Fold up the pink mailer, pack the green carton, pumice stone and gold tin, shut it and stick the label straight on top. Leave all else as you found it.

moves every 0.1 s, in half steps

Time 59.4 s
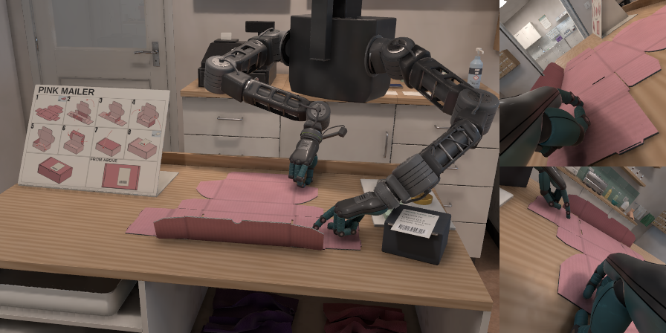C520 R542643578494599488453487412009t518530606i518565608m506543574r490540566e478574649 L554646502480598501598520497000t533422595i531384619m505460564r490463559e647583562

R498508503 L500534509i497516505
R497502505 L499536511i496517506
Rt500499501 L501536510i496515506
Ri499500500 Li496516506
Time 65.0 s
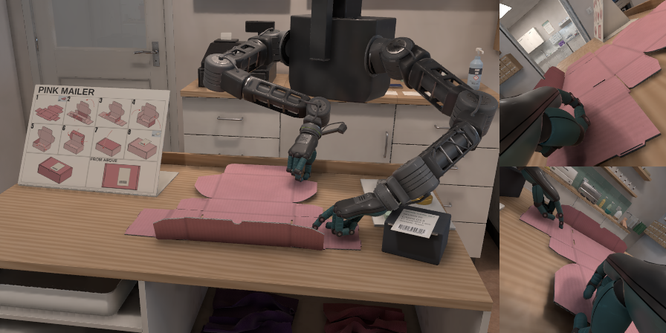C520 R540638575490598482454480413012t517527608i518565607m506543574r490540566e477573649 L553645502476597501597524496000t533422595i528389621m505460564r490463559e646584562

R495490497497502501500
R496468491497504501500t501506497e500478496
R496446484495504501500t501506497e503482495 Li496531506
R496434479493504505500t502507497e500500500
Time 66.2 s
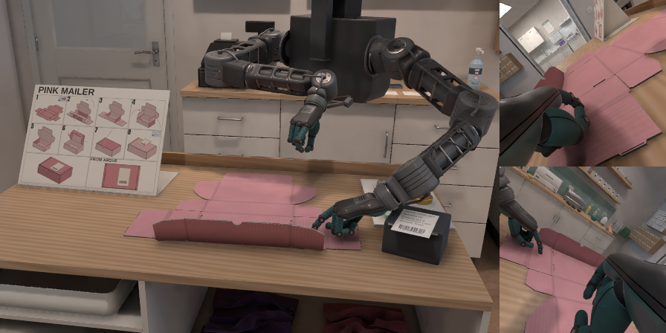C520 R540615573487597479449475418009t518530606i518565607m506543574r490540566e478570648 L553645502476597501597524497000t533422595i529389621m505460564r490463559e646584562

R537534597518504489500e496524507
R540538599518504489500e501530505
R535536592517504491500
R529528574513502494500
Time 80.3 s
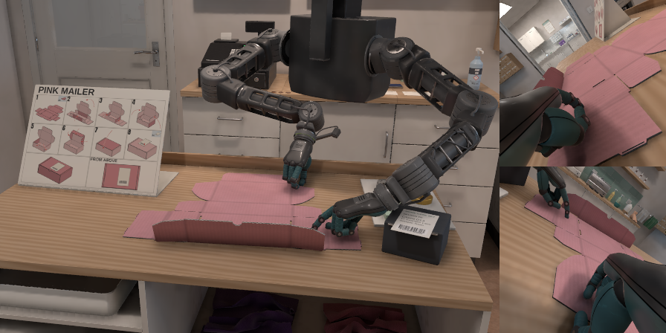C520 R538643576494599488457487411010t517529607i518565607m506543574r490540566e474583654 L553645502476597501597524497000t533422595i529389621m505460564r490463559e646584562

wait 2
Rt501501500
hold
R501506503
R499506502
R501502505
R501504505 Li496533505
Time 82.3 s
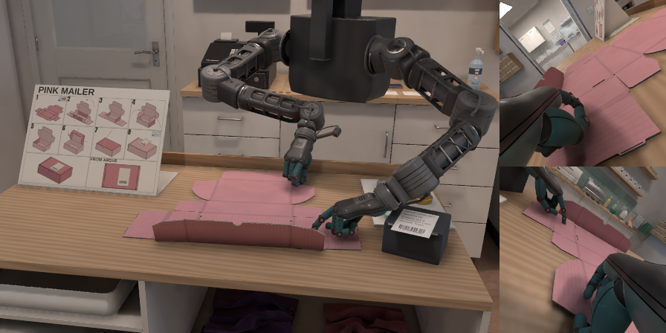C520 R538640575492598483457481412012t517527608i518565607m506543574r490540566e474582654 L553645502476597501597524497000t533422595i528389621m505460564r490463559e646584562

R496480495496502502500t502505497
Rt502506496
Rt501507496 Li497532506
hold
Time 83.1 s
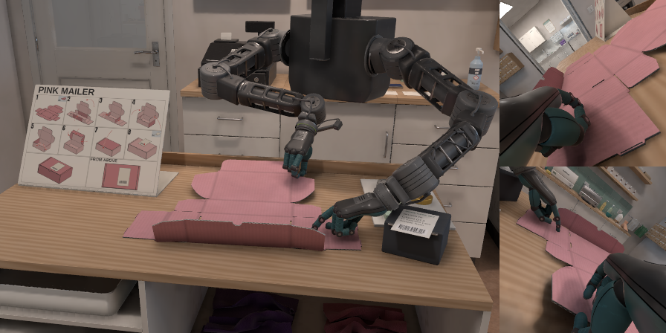C520 R537633574490598480456478413012t517527606i518565607m506543574r490540566e474579653 L553645502476597501597524497000t533422595i528388621m505460564r490463559e646584562

R494430474491506504500
R500430475493506505500t500500501 Li497532506
R501434478493504505500t499495502
R500450479494502503500t499495502e510470487
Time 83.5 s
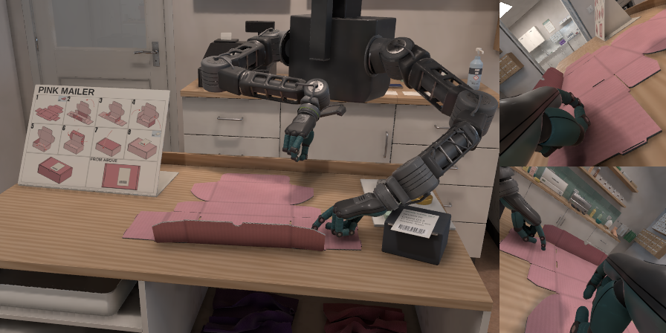C520 R536619568486596475454472416006t518533605i518565607m506543574r490540566e476573650 L553645502476597501597524497000t533422595i529389621m505460564r490463559e646584562

R499468490 Li497533506
R507488527505502499500
R518504565513504494500t500499501
R529520590517504491500
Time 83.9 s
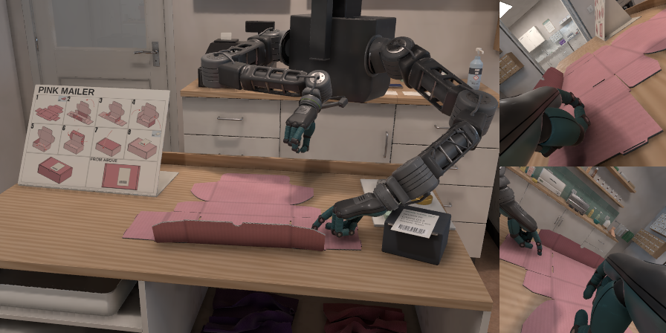C520 R537615571487597477452474416009t518530606i518565607m506543574r490540566e475571650 L553645501476597501597524497000t533422595i530389621m505460564r490463559e646584562

R534532598518504489500e495524509
R536538599518504489500e498526508
R534538593519504490500e501530507
R529532579516504493500e504528505 Li496533505
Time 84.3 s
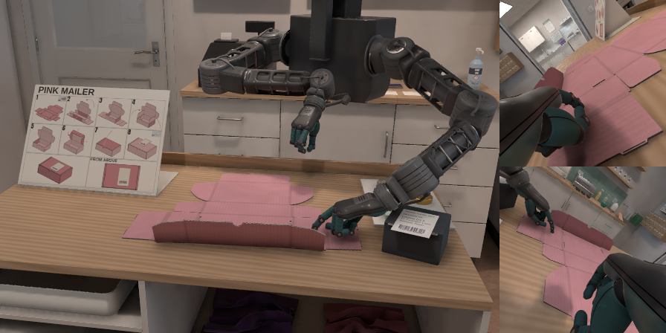C520 R544621589494599489448487415010t518529606i518565607m506543574r490540566e474577652 L553645501476597501597524497000t533422595i529389621m505460564r490463559e646584562

R522522559512502495500
R512512535506502497500
Li496532505
hold
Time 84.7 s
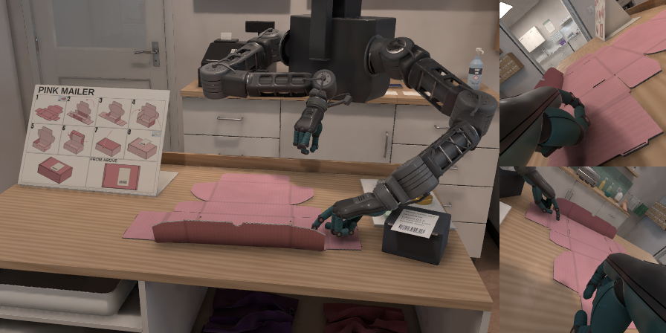C520 R547624597496600494447493416010t518529607i518565607m506543574r490540566e475580653 L553645502476597501597524497000t533422595i529390621m505460564r490463559e646584562

hold
hold
L513552517
L514554520i496531505
L515556522
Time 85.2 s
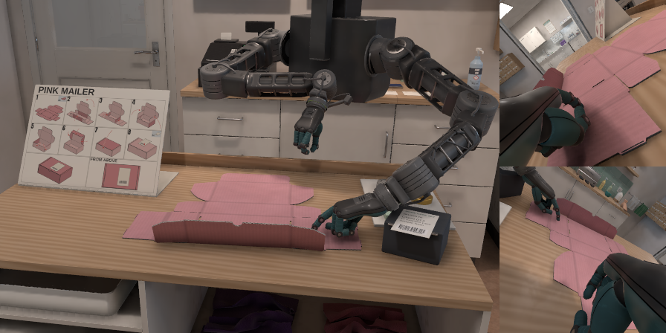C520 R547624596496600494447493416010t518529607i518565607m506543574r490540566e475580652 L553646502476597501597524497000t533422595i528389620m505460564r490463559e647584563

L514558524
L514558524i497532506
L514558524
Li499532507
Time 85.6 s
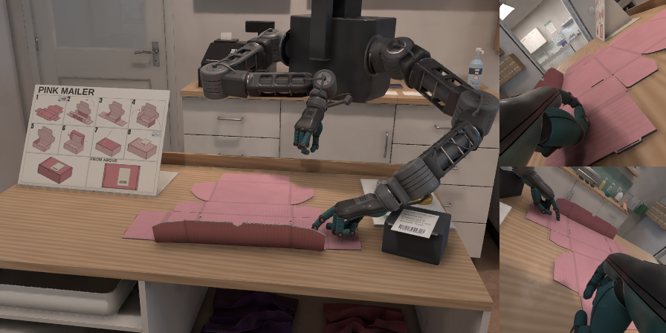C520 R547624596496600494447493416010t518529607i518565607m506543574r490540566e475580652 L553646502475597501597525498000t533422595i526387620m505460564r490463559e648584563

hold
hold
Li500534507
hold
R493514492500496500500 L509558524
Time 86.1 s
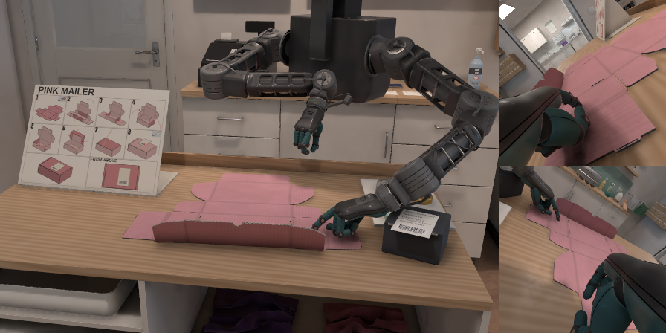C520 R547624596496600494447493416010t518529607i518565607m506543574r490540566e475580652 L554646502475597500597525498000t533422595i527386620m505460564r490463559e648584563

R480530466497492501500 L509560524i500535507
R469542445496490502500 Li500535507
R467546440495488504500e489498507
R469552445496488502500e492500507 Li500535507
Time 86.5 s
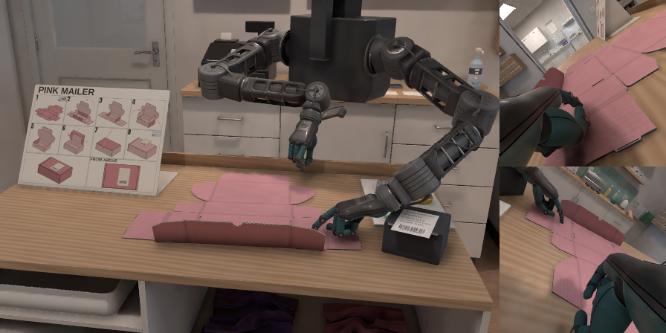C520 R541632584494599491454489412010t518529607i518565607m506543574r490540566e473580654 L554646502475597500597525499000t533422595i528386620m505460564r490463559e648584563

R473560455495490501500e496510507 L511562525
R483558474497492501500
R494544494 Li500536507
R499526506
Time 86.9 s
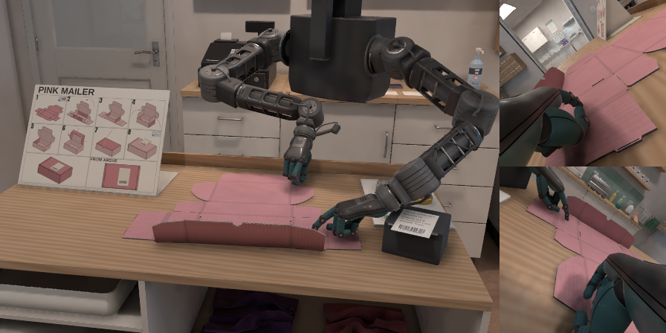C520 R538641577494599489458487410010t518529607i518565607m506543574r490540566e473582655 L554646502475597500597525499000t533422595i529386620m505460564r490463559e648584563

hold
L510562527
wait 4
R502504513
R503506515
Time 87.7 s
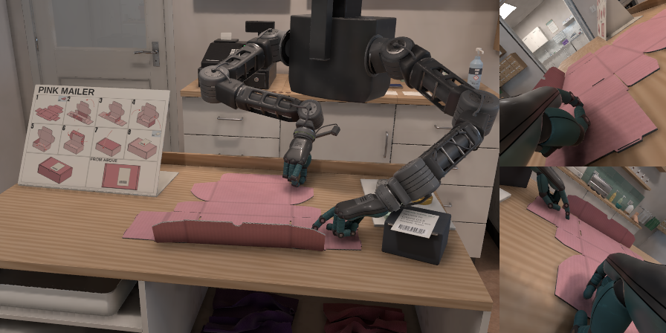C520 R538642577494599488458487410010t518529607i518565607m506543574r490540566e473583655 L554646502475597500597525499000t533422595i529386620m505460564r490463559e648584563

hold
R501504514
R500502512
hold
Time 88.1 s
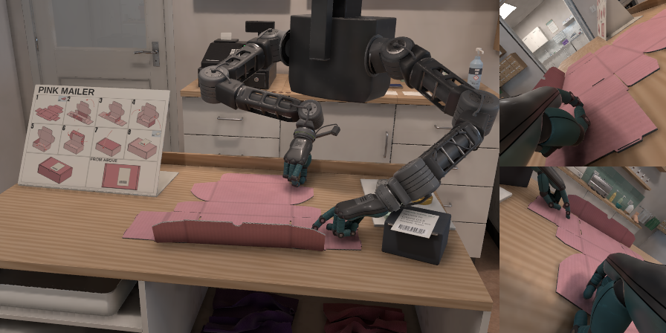C520 R538642578494599488458487410010t518529607i518565607m506543574r490540566e473583655 L554646502475597500597525499000t533422595i529386620m505460564r490463559e648584563

hold
R501506510
R501508510
R500510512
R500510512
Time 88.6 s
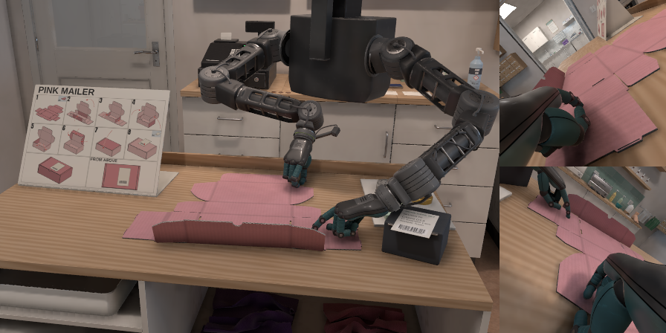C520 R538643578494599488458487410010t518529607i518565607m506543574r490540566e473584655 L554646502475597500597525499000t533422595i529386620m505460564r490463559e648584563

R500510512
R501504510
hold
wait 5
R500504509t499500500
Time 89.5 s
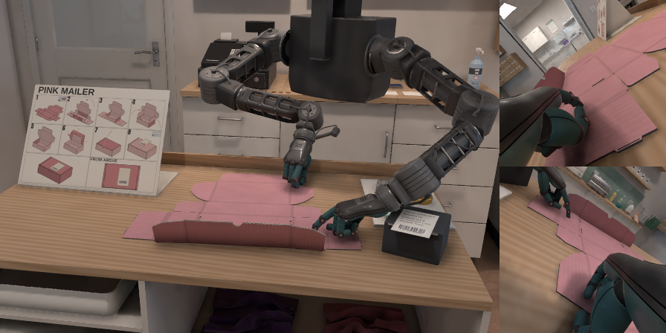C520 R538643578494599488458487410010t518529606i518565607m506543574r490540566e473584655 L554646502475597500597525499000t533422595i529386620m505460564r490463559e648584563

R499506506
R499506506
R499504506
R499504506t500499501
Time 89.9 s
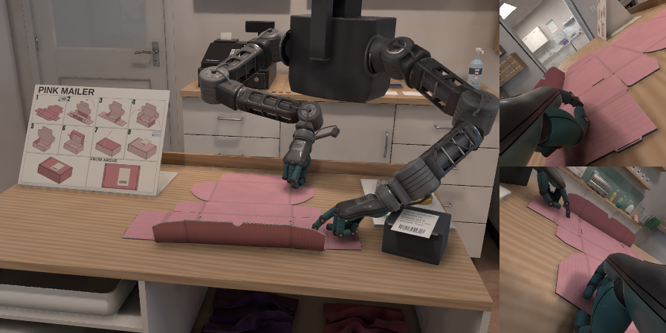C520 R538643577494599488458487410009t517530606i518565607m506543574r490540566e473584655 L554646502475597500597525499000t533422595i529386620m505460564r490463559e648584563

R498504503
R500506504t501499501
R498506503
R499506506
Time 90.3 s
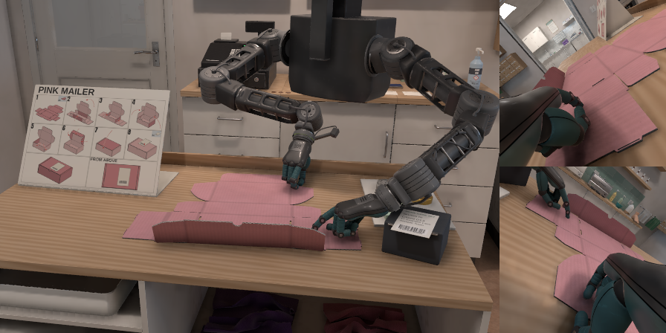C520 R537643576494599489458487410010t517529606i518565607m506543574r490540566e474584655 L554646502475597500597525499000t533422595i529386620m505460564r490463559e648584563

R497506505
R497506505
R500504512t501500500
Rt501501500
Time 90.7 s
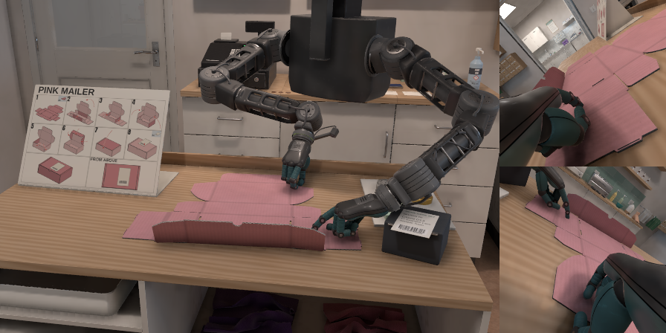C520 R537643575495599489458487410011t518528607i518565607m506543574r490540566e473584655 L554646502475597500597525499000t533422595i529386620m505460564r490463559e648584563

hold
Rt500501500
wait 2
R501506510
R501506507
R499506506
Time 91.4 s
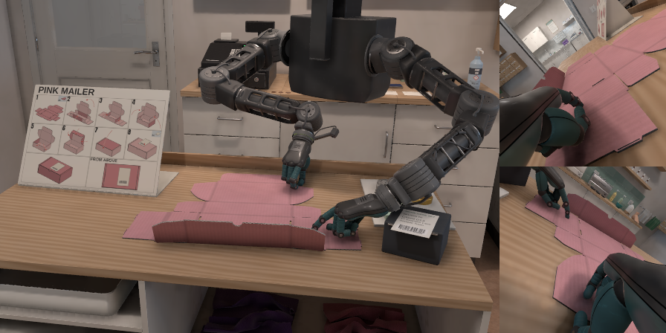C520 R537643576494599489458487410010t518529607i518565607m506543574r490540566e474584655 L554646502475597500597525499000t533422595i529386620m505460564r490463559e648584563

R497506505
R500504512t500502499
hold
hold
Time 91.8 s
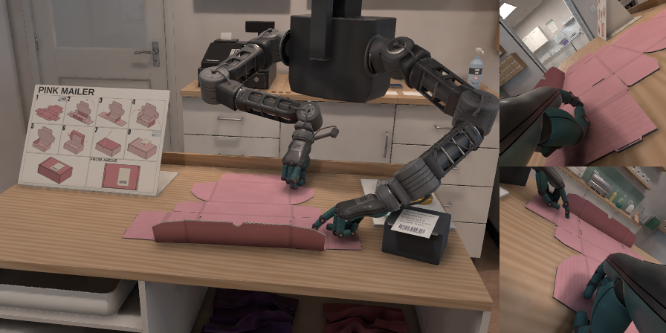C520 R537643576494599489458487410010t518529606i518565607m506543574r490540566e473584655 L554646502475597500597525499000t533422595i529386620m505460564r490463559e648584563

hold
hold
hold
R500506509
R499506506
hold
R501504510t500502500
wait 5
R499504506500502500500
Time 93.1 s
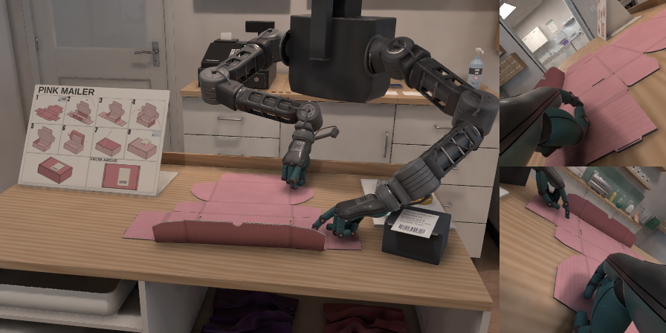C520 R537643576494599488458487410010t517529606i518565607m506543574r490540566e474584655 L554646502475597500597525499000t533422595i529386620m505460564r490463559e648584563

R496502502497502501500
R496498502494502503500
R496492502490500506500
R497478501490500506500t500504498
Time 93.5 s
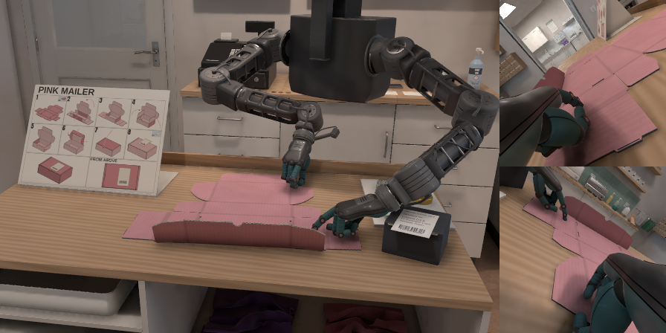C520 R537642575493599485457483411012t517527608i518565607m506543574r490540566e474584655 L554646502475597500597525499000t533422595i529386620m505460564r490463559e648584563

R496468500
R496474500t501506497
R496488500497500501500
hold
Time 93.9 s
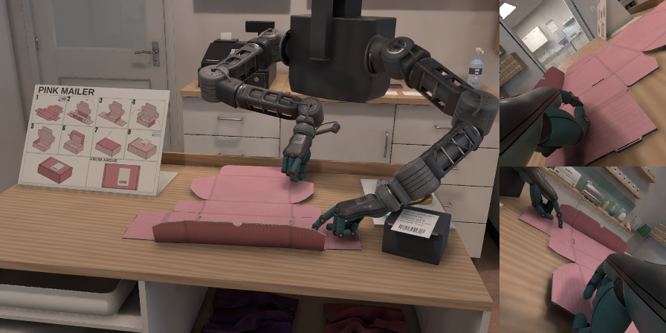C520 R536638575491598482458480412013t517526608i518565607m506543574r490540566e473583655 L554646502475597500597525499000t533422595i529386619m505460564r490463559e648584563

Rt501508496
hold
R496494500t502509495
R494482499499502502500
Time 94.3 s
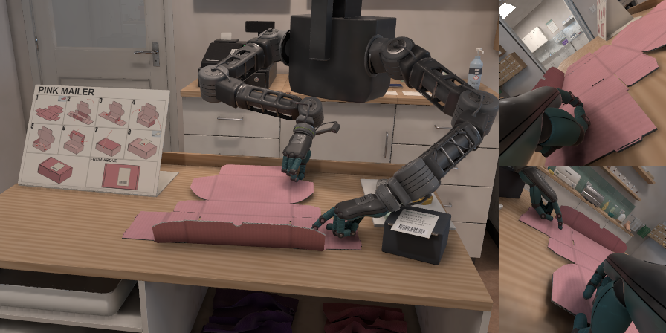C520 R537637575491598481458479412012t517527607i518565607m506543574r490540566e473583655 L554646502475597500597525499000t533422595i529386619m505460564r490463559e648584563

R494468494497504501500t502510495
R493460492496504502500e500478491
R495456488495504501500e501474489
R495454485494504503500t502509497
